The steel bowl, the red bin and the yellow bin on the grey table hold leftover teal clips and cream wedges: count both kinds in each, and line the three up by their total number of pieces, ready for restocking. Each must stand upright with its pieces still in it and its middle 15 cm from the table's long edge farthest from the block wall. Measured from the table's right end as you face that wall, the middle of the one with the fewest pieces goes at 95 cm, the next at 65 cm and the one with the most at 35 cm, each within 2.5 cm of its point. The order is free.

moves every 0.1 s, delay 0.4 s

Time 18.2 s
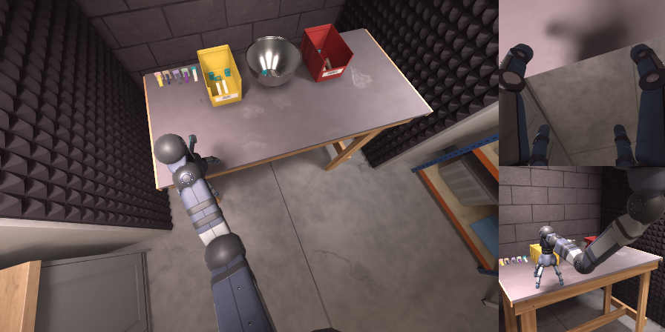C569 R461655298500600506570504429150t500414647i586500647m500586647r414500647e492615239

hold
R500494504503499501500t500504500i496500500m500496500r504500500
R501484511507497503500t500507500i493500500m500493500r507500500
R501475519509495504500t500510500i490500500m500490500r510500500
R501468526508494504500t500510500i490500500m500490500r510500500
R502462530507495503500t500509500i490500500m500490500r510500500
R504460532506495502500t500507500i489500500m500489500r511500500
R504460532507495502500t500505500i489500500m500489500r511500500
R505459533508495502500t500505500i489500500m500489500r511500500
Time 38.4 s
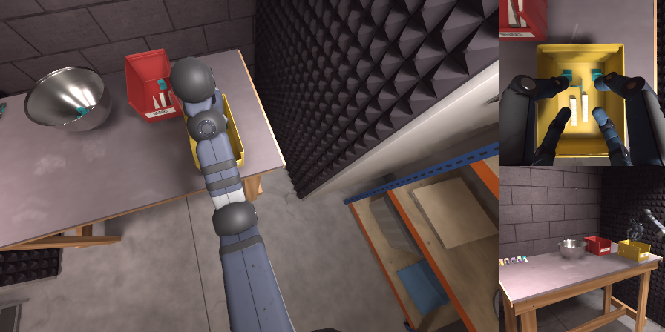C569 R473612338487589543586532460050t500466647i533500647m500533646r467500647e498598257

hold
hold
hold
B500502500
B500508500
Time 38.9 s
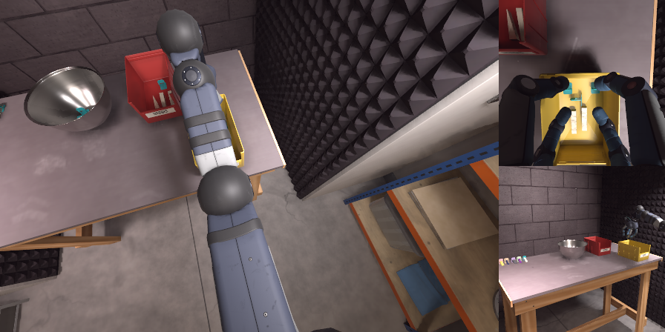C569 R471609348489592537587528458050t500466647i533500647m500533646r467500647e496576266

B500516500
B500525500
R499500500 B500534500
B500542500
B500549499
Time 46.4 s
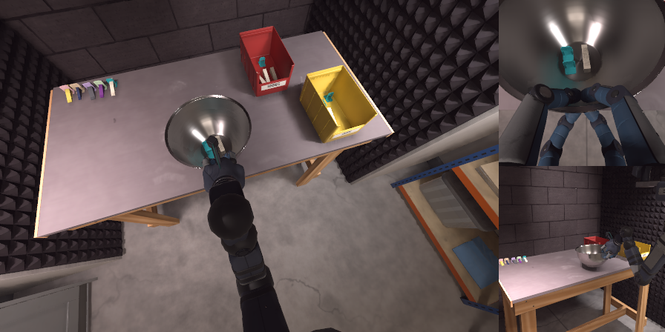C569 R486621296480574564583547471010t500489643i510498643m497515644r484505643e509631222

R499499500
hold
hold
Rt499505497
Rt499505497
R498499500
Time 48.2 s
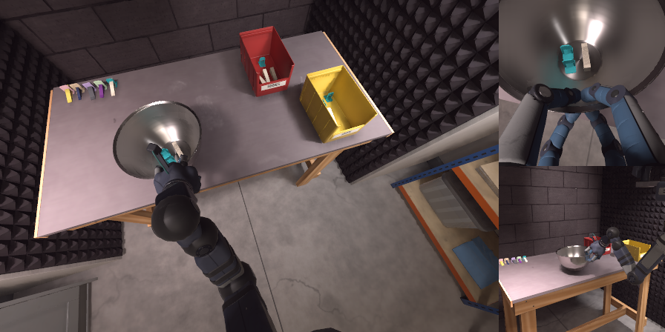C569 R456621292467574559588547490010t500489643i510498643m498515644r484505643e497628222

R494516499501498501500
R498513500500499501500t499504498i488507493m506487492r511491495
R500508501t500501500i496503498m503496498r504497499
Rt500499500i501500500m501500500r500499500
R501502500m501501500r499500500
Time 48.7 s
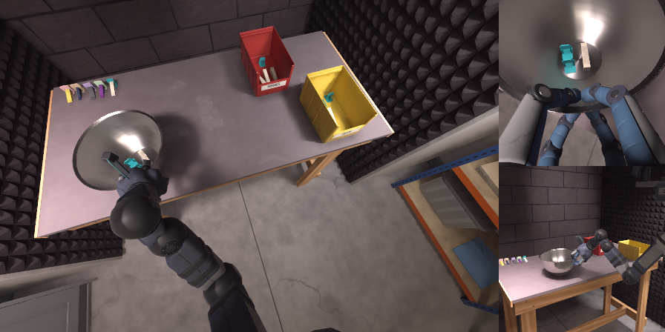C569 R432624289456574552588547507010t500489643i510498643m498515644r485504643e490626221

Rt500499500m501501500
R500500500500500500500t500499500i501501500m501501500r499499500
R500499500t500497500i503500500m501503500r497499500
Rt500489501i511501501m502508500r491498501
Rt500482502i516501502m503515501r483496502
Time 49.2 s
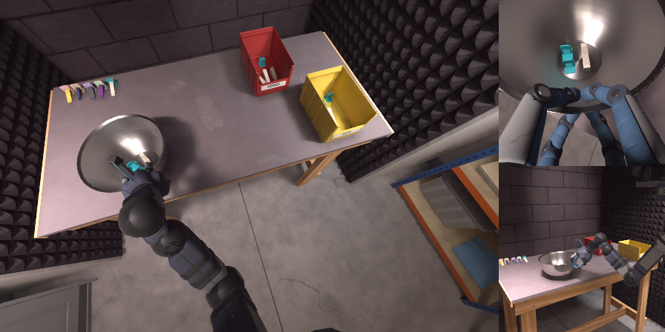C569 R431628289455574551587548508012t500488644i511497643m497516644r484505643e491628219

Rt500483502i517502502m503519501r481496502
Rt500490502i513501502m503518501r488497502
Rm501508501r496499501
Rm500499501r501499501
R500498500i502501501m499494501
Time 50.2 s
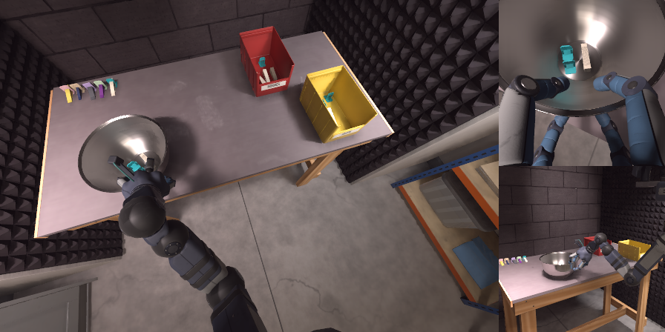C569 R431628289455573551587548508053t500467646i532500646m501536647r465500646e491628220

R505487495
R507478492
R507470491501500501500
R506468493502500501500
R504471495502500501500
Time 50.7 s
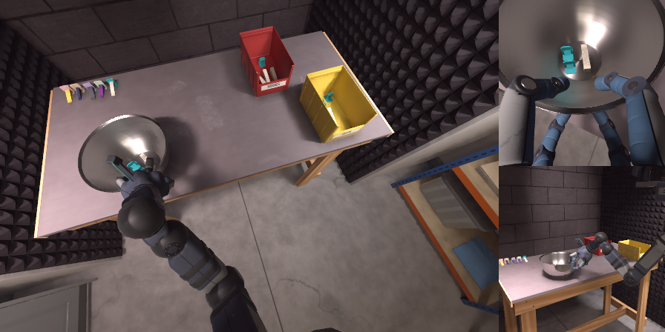C569 R432627288455573551587548508050t500467647i533500647m500533647r467500647e491627220

R499477501500500500500
R492487509497500498500
R484495518494500495500
R479498525492500493500
R476498528490500491500
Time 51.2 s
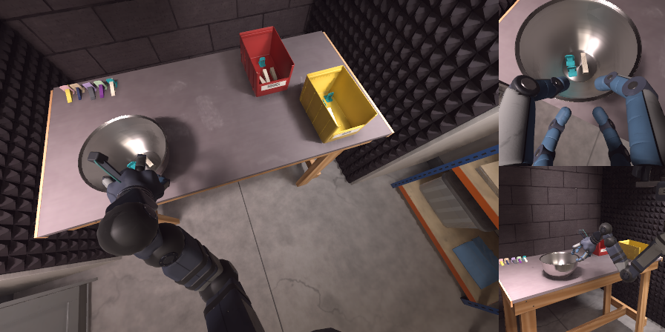C569 R435611285454571553587549509050t500467647i533500647m500533647r467500647e488624224

R476498530488500490500
R484498529489501490500
R497498528491503493500
R513500529494506496500
R527500533498508498500
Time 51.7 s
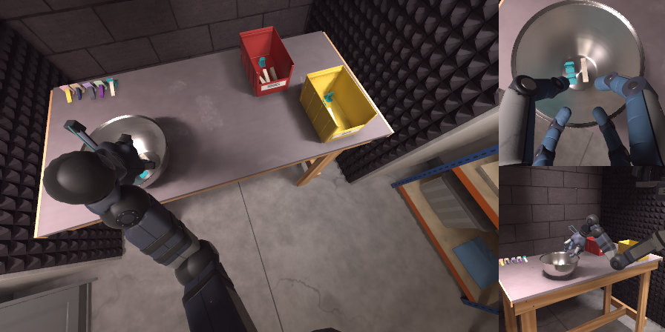C569 R426609294462581544591541504050t500467647i533500647m500533647r467500647e478610235

R536500536500509499500
R539499537500509500500
R539499537499509500500
R539500536500510500500
R539500536500510500500
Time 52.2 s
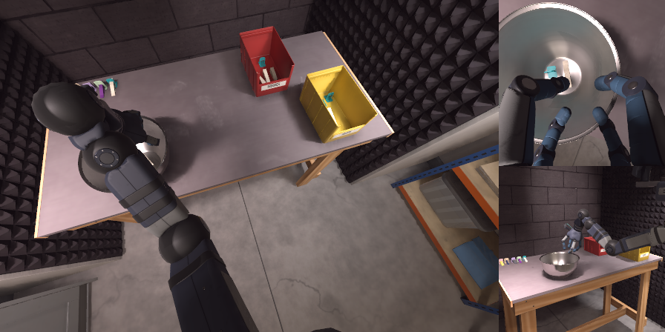C569 R430609312476591534595529489050t500467647i533500647m500533647r467500647e475594247

R540500536500509499500
R539499536500509499500
R537500534500509500500
R531500529500508500500
R523499522500506500500
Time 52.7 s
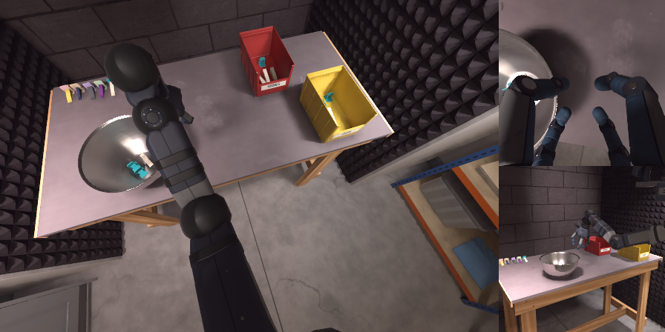C569 R452609332482591536592529472050t500467647i533500647m500533647r467500647e486588257

R514499513500504500500
hold
R501500501
hold
hold
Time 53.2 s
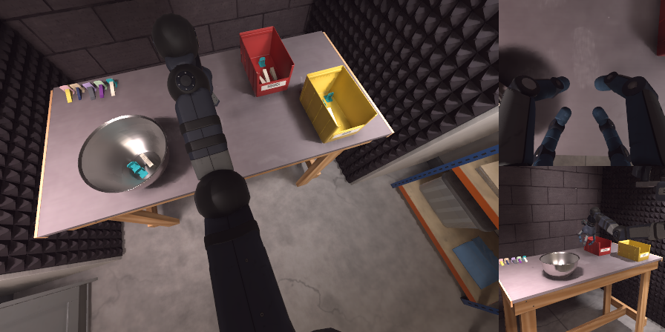C569 R469609348487592537587528460050t500467647i533500647m500533647r467500647e494577265

B500498500
B500489500
B500477500
B500465500
B501455500
B501446500
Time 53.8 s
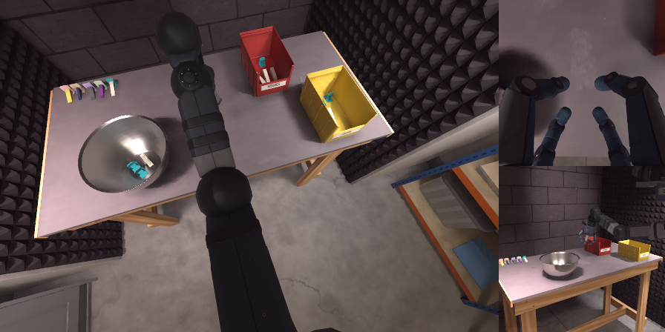C569 R469609348488592538587528459050t500467647i533500647m500533647r467500647e495576265

B500440500
B500437500
B500436500
B501436500
B501440500
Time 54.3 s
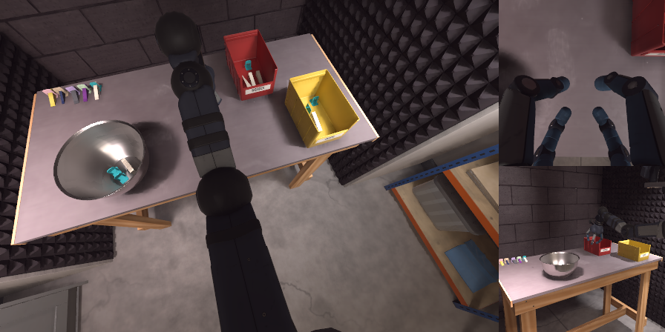C569 R469609348488592538587528459050t500467647i533500647m500533647r467500647e495576265

B500446499
B500454499
B500463500
B500474500
B500487500
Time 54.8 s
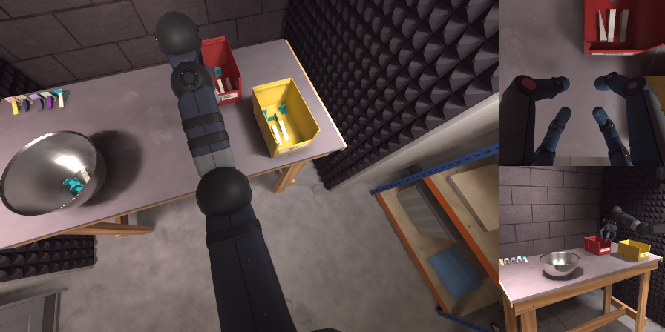C569 R469609348488592538587528459050t500467647i533500647m500533647r467500647e495576265

hold
hold
hold
hold
hold
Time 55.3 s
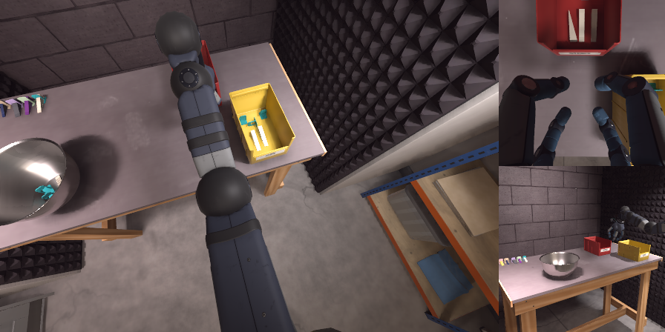C569 R469609348488592538587528459050t500467647i533500647m500533647r467500647e495576265

R500502500
R500508500e500508500
R500517500e500517500
R500524500e500523500
R500526500e500525499
R500525500e500524499
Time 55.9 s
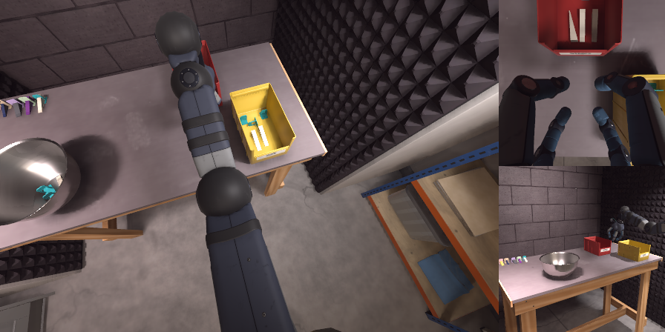C569 R469609348488592538587528459050t500467647i533500647m500533647r467500647e495576265

R500521500e500522500
R500519500e500520500
R500514500e500517501
R500507500
R500501500
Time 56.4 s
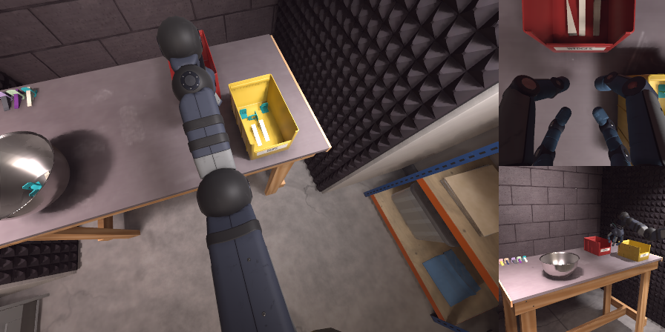C569 R469610348488592538587528459050t500467647i533500647m500533647r467500647e495578265

hold
hold
hold
R497502506504500501500
R494503512508500502500
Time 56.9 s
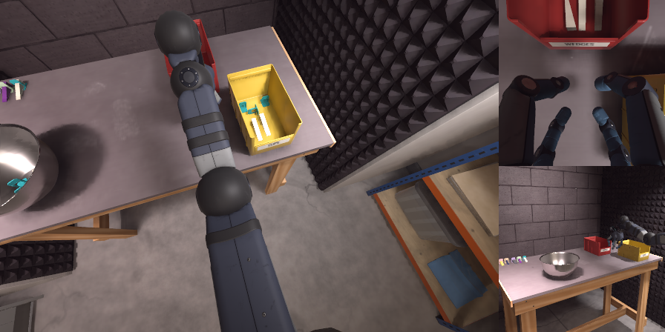C569 R469608348488592538587528459050t500467647i533500647m500533647r467500647e495576265

R492505518511500504500
R490506524515500505500
R487507526517500505500
R488508526516500505500
R490512523513500504500
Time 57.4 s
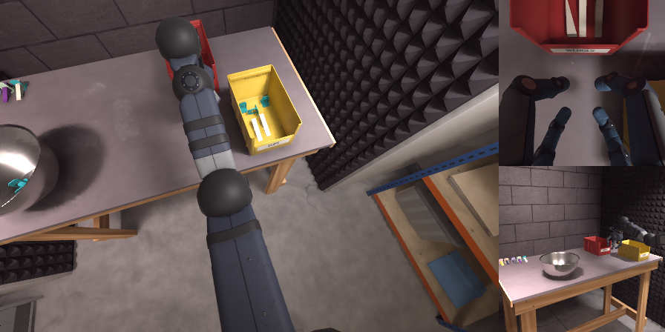C569 R468609351487589543586532461050t500467647i533500647m500533647r467500647e495578265

R492516520509500503500
R493521514
R496523510t500502500i498500500m500498500r502500500
R498523505t500505500i495500500m500494500r505500500
R499518503
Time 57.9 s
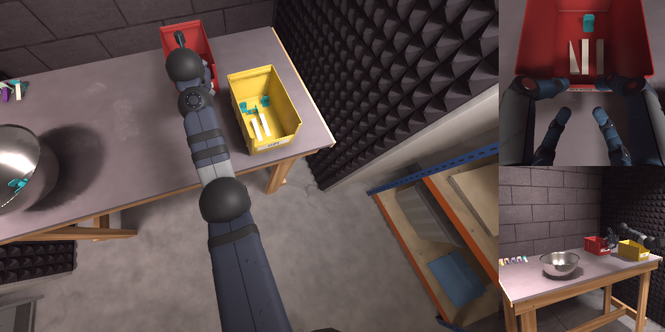C569 R462613365480574564583548471050t500467647i533500647m500533647r467500647e495583263

R500511501t500505500i495500500m500494500r505500500
Rt500505500i495500500m500494500r505500500
Rt500499500i495500500m500494500r505500500
Rt500499500i495500500m500500499r505500500
Ri495500500r505500500
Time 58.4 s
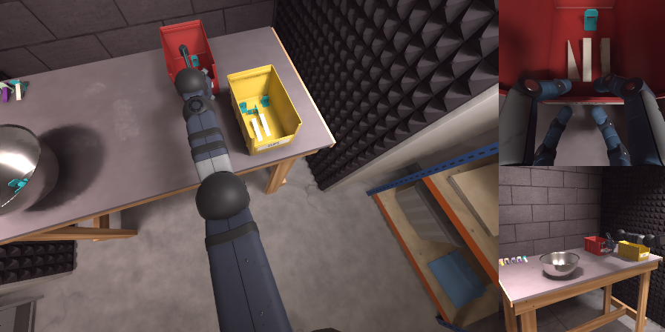C569 R460624370479571567582550473042t500471647i530500647m500529647r470500647e494579264

Ri495500500r501500500
Ri494500500m500501500r500499500
Rt500502499i498500499r503499499
Rt500506498i493500497m500493498r509499497
Rt500510496i488500493m500487495r516499493
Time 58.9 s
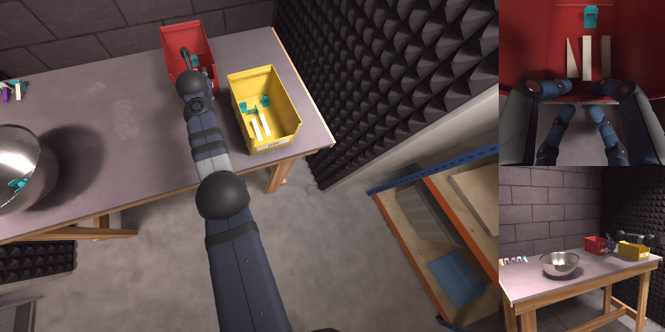C569 R460625370479571567582550473039t500471647i523500647m500526646r476501647e494579264

Rt500510496i487500494m500487495r517499493
Rt500508497i491501496m501492497r513498494
Rt500507497m503494498r510495496
Rt500508497i492502496m503494497r510494495
R500500501
R500495501i491502496m504493497r511493495e500501498
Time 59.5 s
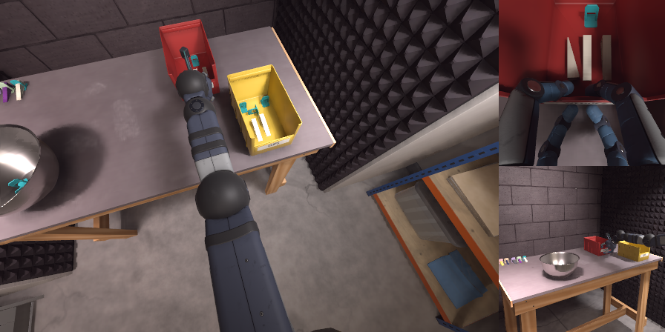C569 R460625370479572566582550473031t500474646i517500645m499521644r479502646e494579264

R500487501e500493498
R499478502r510492496e500486499
R499472503i491501496e500485499
R500476501502500501500e500488498
R500478501e501486498
